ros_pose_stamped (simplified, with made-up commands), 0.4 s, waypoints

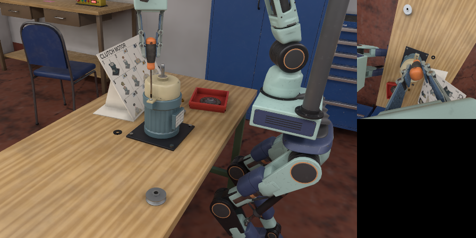R 421 294 346, -2 0 -100, 83 56 -1, 30. Base. Camera -41 1136 606, 35 -82 -46, -91 -41 4
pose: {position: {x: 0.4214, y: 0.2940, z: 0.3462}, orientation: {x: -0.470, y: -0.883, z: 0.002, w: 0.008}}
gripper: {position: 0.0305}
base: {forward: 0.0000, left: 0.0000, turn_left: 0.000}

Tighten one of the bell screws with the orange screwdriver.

pose: {position: {x: 0.4210, y: 0.2929, z: 0.3434}, orientation: {x: -0.087, y: -0.996, z: 0.002, w: 0.009}}
gripper: {position: 0.0229}
base: {forward: -0.0001, left: 0.0001, turn_left: 0.000}
